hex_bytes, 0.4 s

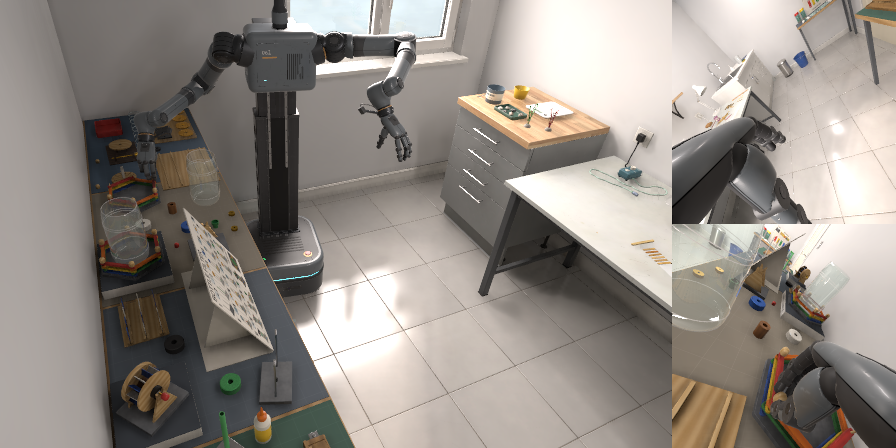R -691 1071 1679, 0 100 -6, 13 -6 -99, 9, tips 17 33 123, 25 59 125, 6 58 124, -14 43 57. L 257 872 1615, 1 100 1, -70 0 72, 96, tips 17 13 122, 29 -106 123, 6 -107 125, -18 -107 121. Base. Camera 1143, 3 61 80, 100 -6 0

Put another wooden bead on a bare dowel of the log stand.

8017F37FE800800800E397F279B81780184481380083C818800800800800800800800800800000800800800800800800800800800800800800800800800
